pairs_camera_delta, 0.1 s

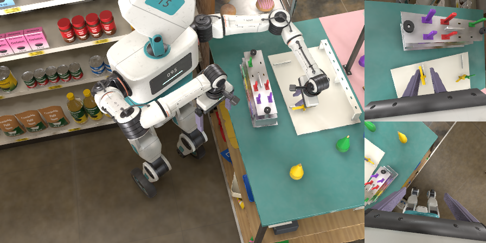R 120 -16 1579, 6 50 86, -76 58 -29, 128. L 513 -98 1887, -6 19 98, -17 -97 18, 33. Base. Camera 1728, -6 -50 -86

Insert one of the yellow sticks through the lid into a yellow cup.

R: position x=+0 y=+0 z=+0 | L: position x=+20 y=+16 z=+21 rotation rx=+2.0 ry=+5.4 rz=-2.4 | base forward=+0 left=+0 turn_left=+0.0
